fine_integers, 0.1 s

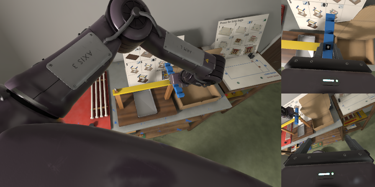R 319 -525 404, 65 42 -64, 33 -91 -26, 110. L 557 -32 260, 49 29 -82, 50 -87 -1, 29. Base. Head 17 60. Camera 118 15 806, 47 15 -87, 30 -96 0
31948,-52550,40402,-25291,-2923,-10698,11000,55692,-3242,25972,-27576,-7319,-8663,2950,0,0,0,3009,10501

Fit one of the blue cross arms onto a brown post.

31960,-52524,40406,-25296,-2933,-10712,11000,55767,-3171,25383,-27570,-7330,-8658,0,0,1,-1,2996,10499
